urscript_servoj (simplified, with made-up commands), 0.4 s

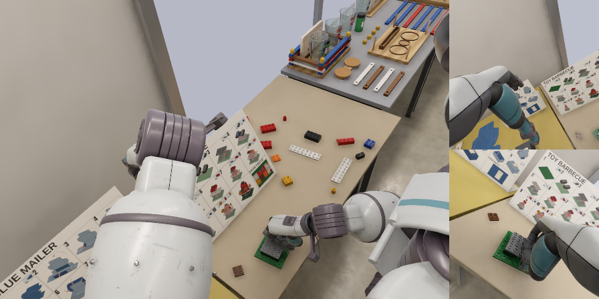R joints 12 13 -54 127 -24 -85 44, 385 100 30, 7 2 -100, 99 14 7, 0, tips 24 49 129, 28 66 131, 9 56 79. L joints 105 80 -66 134 78 -86 53, 519 327 505, 0 0 -100, -100 0 0, 119, tips 22 14 152, 30 -130 154, 6 -130 154. Torso joints 534. Base. Camera 110 517 1052, 50 -46 -74, -76 -64 -12
right: servoj([0.2043, 0.2225, -0.9391, 2.2096, -0.4130, -1.4866, 0.7653])
right: rq_move(255)
right: set_thumb([0.024, 0.049, 0.129])
right: set_index([0.028, 0.066, 0.131])
right: set_middle([0.009, 0.056, 0.079])
left: servoj([1.8384, 1.4025, -1.1499, 2.3370, 1.3543, -1.4931, 0.9182])
left: rq_move(0)
left: set_thumb([0.022, 0.014, 0.152])
left: set_index([0.030, -0.130, 0.154])
left: set_middle([0.006, -0.130, 0.154])
set_torso([0.534])
set_base([0.000, 0.000, 0.0000])

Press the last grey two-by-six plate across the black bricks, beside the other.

right: servoj([0.2086, 0.2151, -0.9391, 2.2226, -0.4138, -1.5113, 0.7468])
right: set_thumb([0.024, 0.045, 0.132])
right: set_index([0.027, 0.071, 0.134])
right: set_middle([0.009, 0.055, 0.085])
left: servoj([1.8415, 1.4028, -1.1474, 2.3379, 1.3564, -1.4953, 0.9184])
set_base([0.000, 0.000, -0.0001])
